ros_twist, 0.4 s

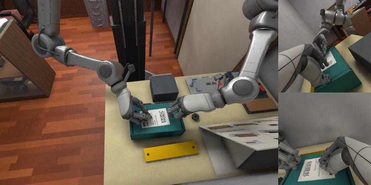R 592 -46 897, 28 69 -67, 93 -37 0, 0, tips 18 45 133, 26 55 136, 6 53 135, -11 45 65. L 608 72 900, -4 -32 -95, 11 94 -32, 24, tips 15 -30 134, 26 -70 135, 7 -71 135, -11 -43 72. Base. Camera 810 -116 1423, -54 10 -84, 22 98 -2

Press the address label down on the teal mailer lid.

right_twist: {linear: {x: -0.007, y: -0.022, z: -0.005}, angular: {x: 0.00, y: 0.00, z: 0.00}}
right_gripper: {position: 0.000}
right_thumb: {thumb_x: 0.000, thumb_y: 0.000, thumb_z: 0.000}
right_index: {index_x: 0.000, index_y: 0.000, index_z: 0.000}
right_middle: {middle_x: 0.000, middle_y: 0.000, middle_z: 0.000}
right_ring: {ring_x: 0.000, ring_y: 0.000, ring_z: 0.000}
left_twist: {linear: {x: 0.008, y: 0.068, z: 0.012}, angular: {x: -0.72, y: 0.09, z: -0.01}}
left_gripper: {position: 0.024}
left_thumb: {thumb_x: 0.000, thumb_y: 0.000, thumb_z: 0.000}
left_index: {index_x: 0.000, index_y: 0.000, index_z: 0.000}
left_middle: {middle_x: 0.000, middle_y: 0.000, middle_z: 0.000}
left_ring: {ring_x: 0.000, ring_y: 0.000, ring_z: 0.000}
cmd_vel: {linear: {x: 0.000, y: 0.000}, angular: {z: 0.000}}
